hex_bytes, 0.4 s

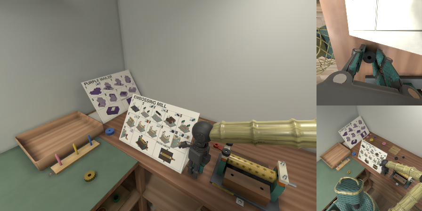R 177 578 429, 0 100 0, 76 0 64, 30. Base. Camera 598, 0 47 88, 100 0 0

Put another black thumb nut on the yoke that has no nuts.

76A7F16FC8038017F4D18800800800
